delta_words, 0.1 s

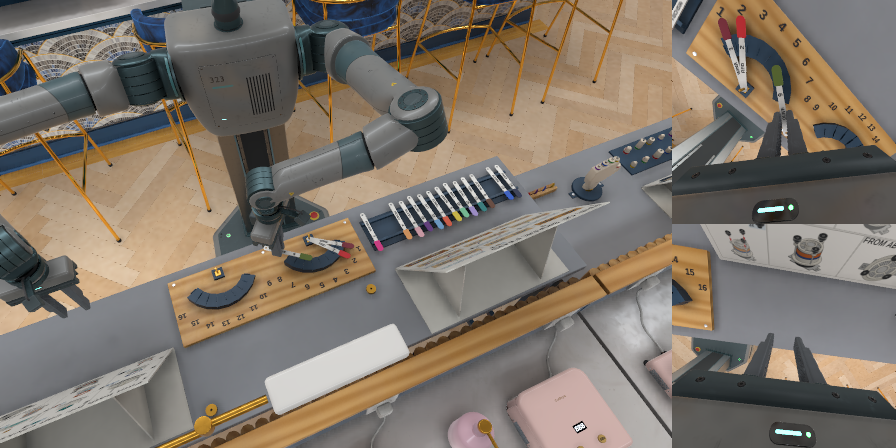R -583 954 379, 0 100 0, -92 0 -40, 38. L -141 995 554, 1 100 1, -25 1 -97, 10. Base. Camera 1067, 1 85 53, 100 -1 0

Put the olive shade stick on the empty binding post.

R right 0 tipaway 0 L left 65 down 1 near 29 ccw 3 close 10 B500500500
